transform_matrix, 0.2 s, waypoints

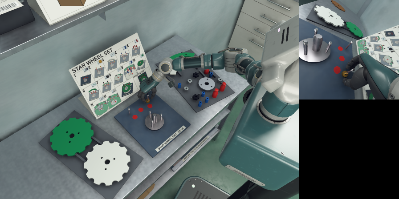R 548 -209 813, 0 3 -100, 58 81 2, 28, tips 15 23 125, 23 66 126, 6 65 124, -10 42 56, -22 42 51. Base. Camera 147 420 1812, 31 -51 -80, -85 -53 1
matrix: -0.815 0.580 -0.004 0.548 0.579 0.815 0.030 -0.209 0.021 0.022 -1.000 0.813; gripper: 0.028; thumb: 0.015 0.023 0.125; index: 0.023 0.066 0.126; middle: 0.006 0.065 0.124; ring: -0.010 0.042 0.056; little: -0.022 0.042 0.051
base: 0.000 0.000 0.000

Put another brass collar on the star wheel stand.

matrix: -0.815 0.579 0.010 0.547 0.579 0.814 0.035 -0.210 0.013 0.034 -0.999 0.857; gripper: 0.030; thumb: 0.015 0.023 0.124; index: 0.024 0.069 0.126; middle: 0.006 0.069 0.125; ring: -0.010 0.040 0.062; little: -0.021 0.040 0.056
